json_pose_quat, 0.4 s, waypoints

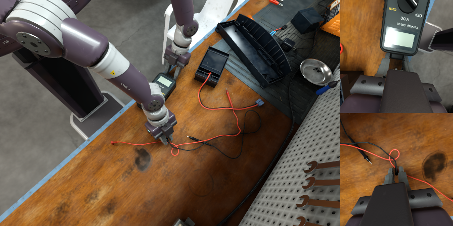R 576 60 33, 36 -5 -93, -13 -99 0, 16. L 395 290 23, 5 -34 -94, -99 -16 0, 36. Camera 672 -90 693, -22 33 -92, 74 66 6
{"right": {"position": [0.576, 0.060, 0.033], "rotation": [0.014, 0.980, -0.065, 0.187], "gripper": 0.016}, "left": {"position": [0.395, 0.290, 0.023], "rotation": [0.114, 0.749, -0.640, 0.131], "gripper": 0.036}}

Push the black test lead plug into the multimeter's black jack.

{"right": {"position": [0.574, 0.060, 0.041], "rotation": [0.014, 0.980, -0.063, 0.186], "gripper": 0.000}, "left": {"position": [0.395, 0.289, 0.023], "rotation": [0.115, 0.749, -0.639, 0.131], "gripper": 0.000}}
